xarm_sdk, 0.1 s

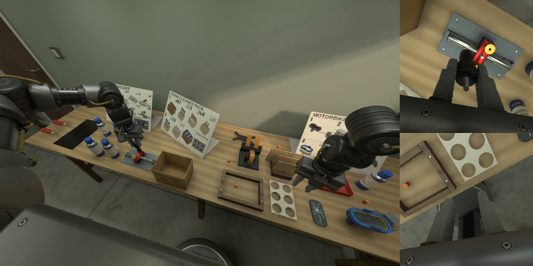R 420 -290 241, 0 0 -100, -34 -94 0, 31. L 482 450 184, -1 0 -100, -19 98 0, 25. Base. Camera 129 20 726, 68 17 -71, 24 -97 0
right.set_servo_cartesian([419.8, -289.9, 241.4, 179.8, -0.2, -19.8])
right.set_gripper_position(237)
left.set_servo_cartesian([481.9, 449.9, 183.9, -179.8, -0.4, -169.3])
left.set_gripper_position(197)
base.move(0.0, 0.0, 0.0)

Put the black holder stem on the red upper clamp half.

left.set_servo_cartesian([496.7, 487.0, 157.1, -180.0, 0.0, -152.4])
left.set_gripper_position(0)
